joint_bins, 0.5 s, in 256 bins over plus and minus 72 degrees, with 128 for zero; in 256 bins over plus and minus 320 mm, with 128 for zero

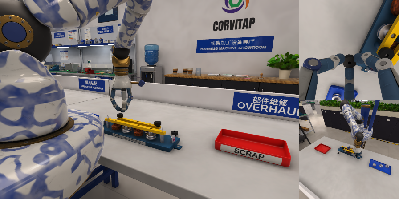R joints 22 55 55 104 -57 53 -110, 500 138 896, -1 0 -100, -98 18 0, 19, tips 0 -17 146, 15 9 146, -14 9 146. Torso joints 589. Base. Camera -94 -361 1111, 84 50 -22, 52 -86 0

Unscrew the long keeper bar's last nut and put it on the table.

122 138 118 123 120 121 132 7 128 127 128 129 128 129 128 128 128 128 128 128 128
